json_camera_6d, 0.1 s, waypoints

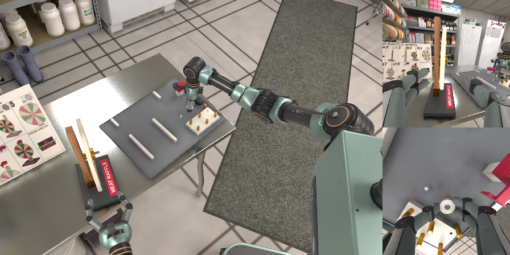R -6 -94 1397, -8 58 81, 11 -81 58, 21, tips 0 -19 145, 12 19 146, -12 19 147. L -256 220 939, -39 -75 54, 92 -28 28, 69, tips 0 44 146, 12 -42 147, -12 -42 147. Base. Camera 1127, 8 -58 -81
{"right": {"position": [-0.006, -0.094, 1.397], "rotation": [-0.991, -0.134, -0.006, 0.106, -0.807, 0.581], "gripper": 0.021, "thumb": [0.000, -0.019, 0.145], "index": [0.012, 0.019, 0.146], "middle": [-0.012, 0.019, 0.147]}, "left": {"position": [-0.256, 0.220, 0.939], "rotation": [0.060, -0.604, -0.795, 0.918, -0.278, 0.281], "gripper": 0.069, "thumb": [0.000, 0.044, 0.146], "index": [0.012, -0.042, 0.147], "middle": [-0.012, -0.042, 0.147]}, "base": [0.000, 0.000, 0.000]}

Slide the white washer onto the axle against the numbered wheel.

{"right": {"position": [-0.014, -0.097, 1.374], "rotation": [-0.990, -0.138, 0.008, 0.117, -0.805, 0.582], "gripper": 0.007, "thumb": [0.000, -0.010, 0.142], "index": [0.012, 0.013, 0.144], "middle": [-0.012, 0.011, 0.145]}, "left": {"position": [-0.256, 0.221, 0.939], "rotation": [0.067, -0.611, -0.788, 0.919, -0.270, 0.288], "gripper": 0.069, "thumb": [0.000, 0.044, 0.146], "index": [0.012, -0.043, 0.147], "middle": [-0.012, -0.043, 0.147]}, "base": [0.000, 0.000, 0.000]}
